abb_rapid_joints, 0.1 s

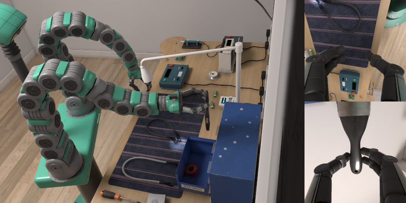R joints 3 2 0 33 1 -15 -84, 740 -256 474, 100 -7 -3, 7 99 13, 20, tips 0 -18 145, 12 18 146, -12 21 146. L joints 0 -1 -8 33 28 14 -37, 439 186 210, 16 -5 -99, -94 30 -17, 45, tips 0 32 145, 12 -31 146, -12 -30 146. Camera 677 -1162 1304, -11 75 -66, 99 0 -16
T_ROB_R: MoveAbsJ [3.0,1.8,0.4,33.0,1.2,-15.3,-84.2], vmax, fine, tool0;
T_ROB_R: g_MoveTo 20.4;
T_ROB_R: Set_thumb [0.0,-17.9,145.5];
T_ROB_R: Set_index [11.5,18.5,145.7];
T_ROB_R: Set_middle [-11.5,20.6,145.9];
T_ROB_L: MoveAbsJ [-0.1,-0.9,-8.1,33.3,28.3,14.4,-36.7], vmax, fine, tool0;
T_ROB_L: g_MoveTo 45.1;
T_ROB_L: Set_thumb [0.0,31.7,145.2];
T_ROB_L: Set_index [11.5,-30.8,146.1];
T_ROB_L: Set_middle [-11.5,-30.3,146.2];

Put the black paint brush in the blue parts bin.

T_ROB_R: MoveAbsJ [2.5,-0.2,1.5,32.6,5.9,-9.0,-81.3], vmax, fine, tool0;
T_ROB_R: g_MoveTo 5.3;
T_ROB_R: Set_thumb [0.0,12.8,129.5];
T_ROB_R: Set_index [11.5,-6.3,134.7];
T_ROB_R: Set_middle [-11.5,-6.2,134.0];
T_ROB_L: MoveAbsJ [-0.2,-0.9,-8.1,33.4,28.3,14.3,-36.6], vmax, fine, tool0;
T_ROB_L: g_MoveTo 46.1;
T_ROB_L: Set_thumb [0.0,32.7,144.4];
T_ROB_L: Set_index [11.5,-31.2,145.8];
T_ROB_L: Set_middle [-11.5,-30.5,146.1];
